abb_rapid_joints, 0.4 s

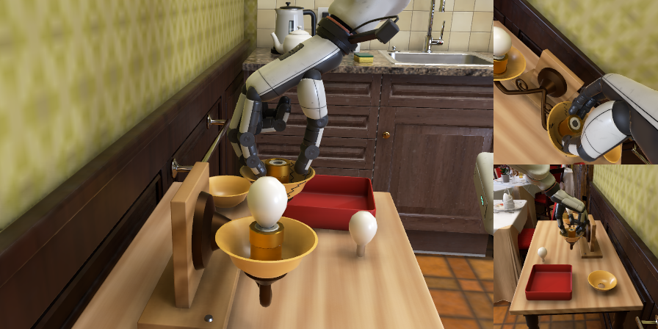R joints -45 10 109 -37 34 35, 518 408 162, 0 0 -100, 93 37 0, 43, tips 22 34 177, 34 98 178, 9 99 178, -14 57 94, -30 56 84. Torso joints 456. Camera 332 1119 413, 30 -90 -33, -95 -32 1
MoveAbsJ [-44.5,10.4,108.6,-36.8,33.8,35.1], vmax, fine, tool0;
g_MoveTo 42.8;
Set_thumb [21.6,34.1,176.7];
Set_index [33.6,97.8,177.6];
Set_middle [9.1,98.7,177.9];
Set_ring [-14.3,57.4,93.5];
Set_little [-30.1,55.8,84.2];
Set_torso [456.4];

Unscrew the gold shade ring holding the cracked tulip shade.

MoveAbsJ [-52.0,17.1,99.5,-59.5,62.7,70.1], vmax, fine, tool0;
g_MoveTo 43.2;
Set_thumb [21.3,34.4,176.7];
Set_ring [-14.4,57.8,93.2];
Set_little [-29.7,55.8,83.9];
